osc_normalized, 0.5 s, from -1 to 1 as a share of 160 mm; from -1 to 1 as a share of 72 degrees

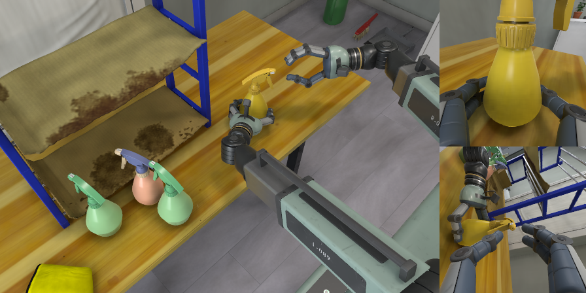R 596 -185 197, 63 77 -12, 29 -8 95, 30, tips 0 -25 145, 12 23 146, -12 23 147. L 661 -117 43, 47 -81 -34, -87 -50 0, 74, tips 0 48 145, 12 -44 146, -12 -43 146. Camera 140 487 874, 46 -41 -79, -68 -73 -2

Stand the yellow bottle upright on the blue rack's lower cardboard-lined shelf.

[-0.063, -0.435, 0.330, -0.043, -0.077, -0.106, 0.52, 0.000, 0.000, 0.000, 0.000, 0.000, 0.000, 0.000, 0.000, 0.000, -0.042, 0.406, 0.203, 0.009, -0.009, 0.169, 0.07, 0.000, 0.000, 0.000, 0.000, 0.000, 0.000, 0.000, 0.000, 0.000]
